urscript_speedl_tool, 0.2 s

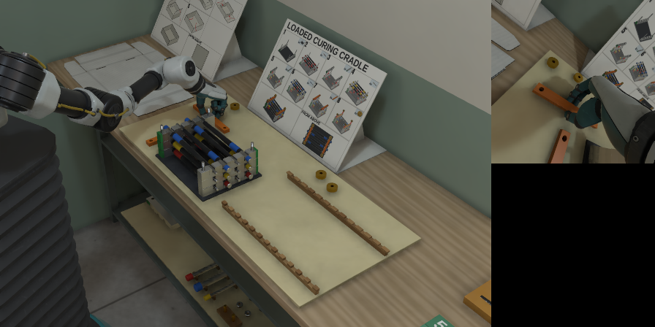R -109 1112 1762, 0 100 0, 82 0 58, 15, tips 15 30 124, 24 60 125, 6 60 125, -10 41 58, -21 40 53. Base. Camera 1138, 0 59 81, 100 0 0

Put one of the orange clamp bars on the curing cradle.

speedl(in_tool([-0.006, -0.004, -0.105, 0.00, -0.01, -0.23]), a=5)
rq_move(255)
set_thumb([0.000, 0.000, 0.000])
set_index([0.000, 0.000, 0.000])
set_middle([0.000, 0.000, 0.000])
set_ring([0.000, 0.000, 0.000])
set_little([-0.002, 0.005, -0.006])
set_base([0.000, 0.000, 0.00])
